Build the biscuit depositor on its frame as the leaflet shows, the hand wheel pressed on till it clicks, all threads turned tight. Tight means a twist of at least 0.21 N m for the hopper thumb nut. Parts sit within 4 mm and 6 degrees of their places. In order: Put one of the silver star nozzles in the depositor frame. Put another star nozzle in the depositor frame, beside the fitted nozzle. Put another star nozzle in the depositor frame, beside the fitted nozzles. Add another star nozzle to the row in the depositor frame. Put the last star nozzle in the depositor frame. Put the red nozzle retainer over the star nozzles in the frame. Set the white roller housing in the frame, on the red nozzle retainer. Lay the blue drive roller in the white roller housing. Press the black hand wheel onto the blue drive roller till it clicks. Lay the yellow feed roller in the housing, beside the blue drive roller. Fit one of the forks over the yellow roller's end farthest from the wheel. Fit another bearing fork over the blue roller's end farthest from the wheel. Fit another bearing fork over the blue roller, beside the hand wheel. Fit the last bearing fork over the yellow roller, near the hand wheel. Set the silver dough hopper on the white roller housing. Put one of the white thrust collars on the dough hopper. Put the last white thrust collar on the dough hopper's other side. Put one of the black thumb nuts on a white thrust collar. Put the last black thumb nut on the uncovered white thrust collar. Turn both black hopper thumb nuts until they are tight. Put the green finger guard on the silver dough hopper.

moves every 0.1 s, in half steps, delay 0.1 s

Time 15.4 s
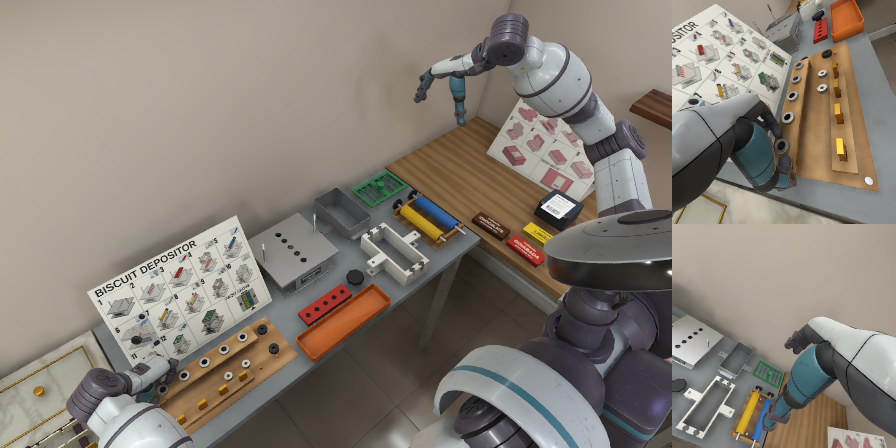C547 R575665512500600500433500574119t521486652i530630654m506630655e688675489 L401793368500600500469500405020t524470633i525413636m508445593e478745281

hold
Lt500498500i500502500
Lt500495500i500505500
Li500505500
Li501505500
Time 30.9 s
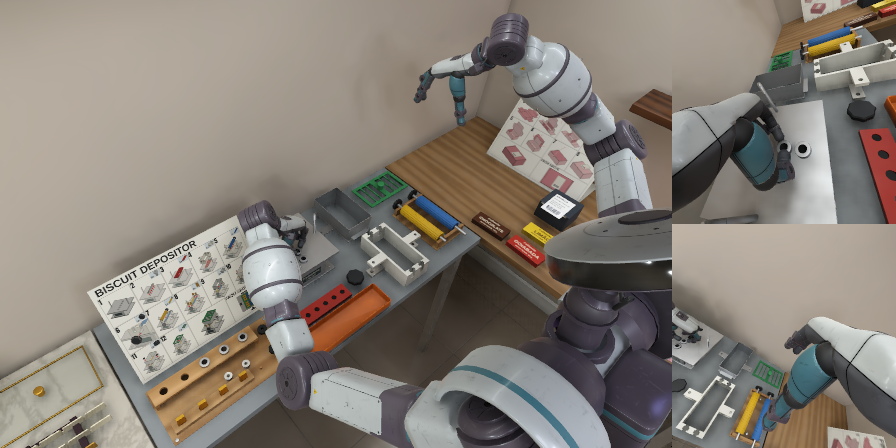C547 R575665512500600500433500574119t521486652i530630654m506630655e688675489 L480780478512599489459495409008t525462634i526421636m509444580e496748359

hold
hold
hold
Lt501487494i502513494
Lt500501500i500501500
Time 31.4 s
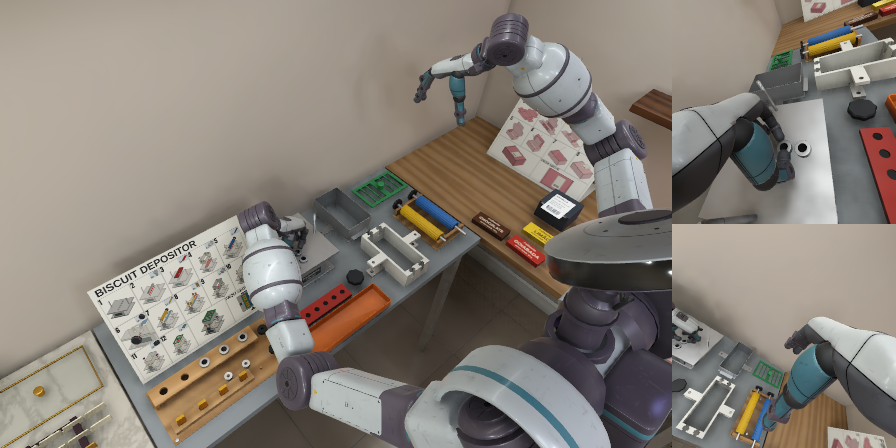C547 R575665512500600500433500574119t521486652i530630654m506630655e688675489 L480781478512599489459495409008t525462634i526421636m509444579e496748359

Li500499500
Lt500501500
Lt500501500i500498500
Lt500502500i500498500
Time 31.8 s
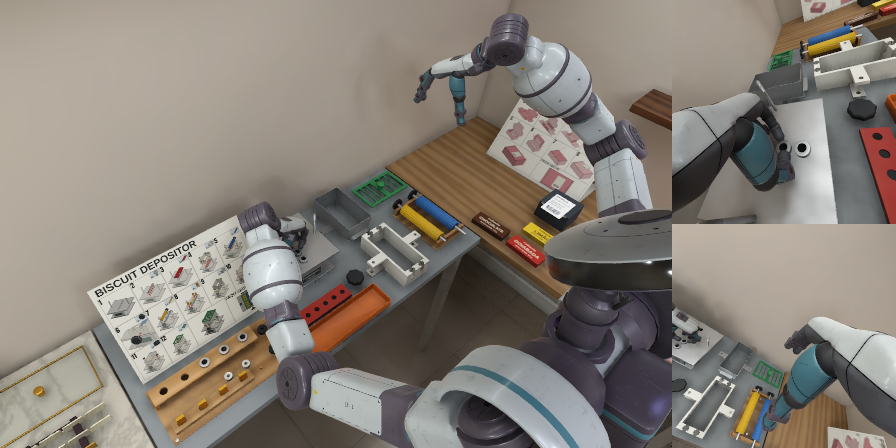C547 R575665512500600500433500574119t521486652i530630654m506630655e688675489 L480781478512599489459495409010t525463634i526420636m509444579e496749359

Lt500505500i499495500m500501502
Lt500507500i499494500m500501507
Li499495499m500500507
Lm500500508
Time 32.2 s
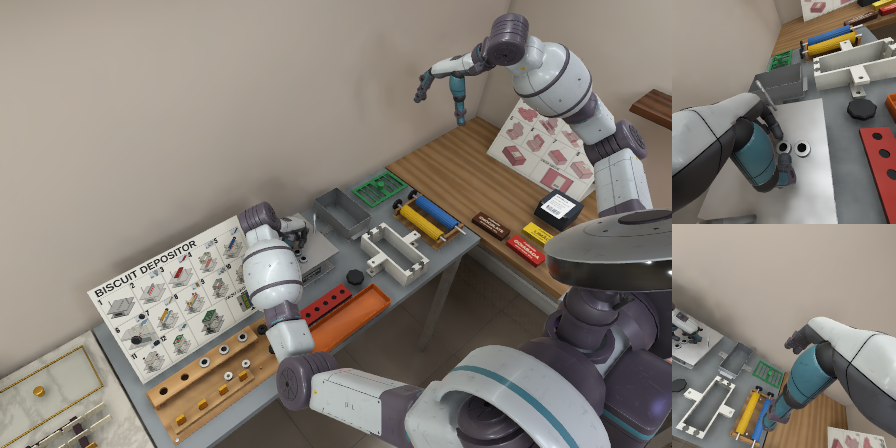C547 R575665512500600500433500574119t521486652i530630654m506630655e688675489 L480781478512599489459495409019t525469634i525414636m509445585e496749359

Lm500500507
hold
L500486498t499500499m500500503
L500460498
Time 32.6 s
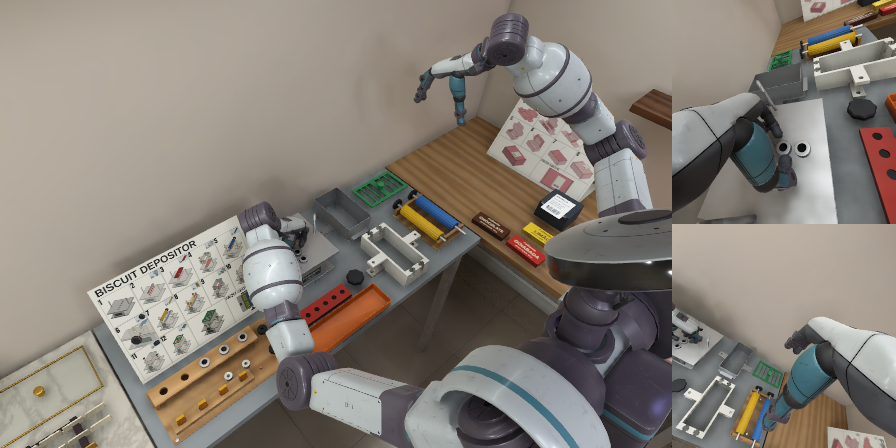C547 R575665512500600500433500574119t521486652i530630654m506630655e688675489 L480781478512599489459495409020t525470634i525413635m509446592e496749359

L492434489
L480418470500498502500
L464428444
L451456422502498502500
